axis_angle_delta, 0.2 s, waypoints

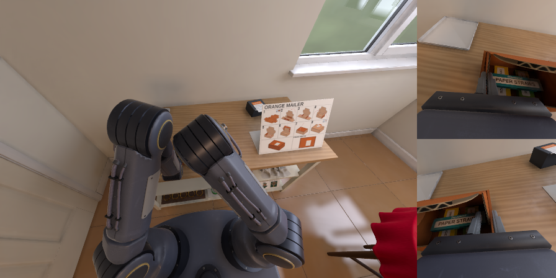R 495 -106 107, 84 0 -54, -4 -100 -6, 24. L 493 107 108, 84 1 -54, 5 -100 5, 2. Base. Head -6 51. Camera 48 -8 729, 63 -7 -78, -11 -99 0

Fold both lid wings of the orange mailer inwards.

right position: 0.0 0.0 0.0; rotation: 0.85 -0.36 0.39 0.2; gripper: 2.6
left position: 0.0 0.0 0.0; rotation: -0.95 -0.32 -0.01 0.2; gripper: 0.0
base: 0.0 0.0 0.0
